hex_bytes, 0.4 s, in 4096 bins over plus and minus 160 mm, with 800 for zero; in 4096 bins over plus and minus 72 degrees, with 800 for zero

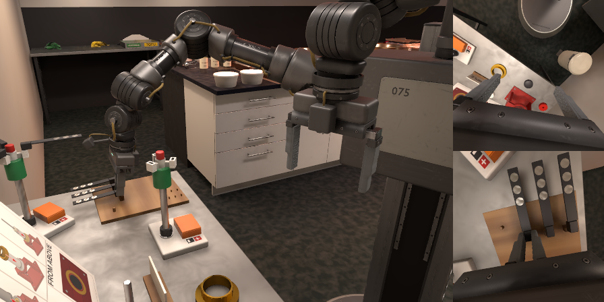R -302 480 864, -15 98 -8, -45 0 89, 13. L 155 242 493, 0 100 0, 76 0 -65, 110. Base. Camera 522, 0 39 92, 100 0 0

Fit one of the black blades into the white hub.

7FE7FF7C9800840800FF2800800800800800800000800800800
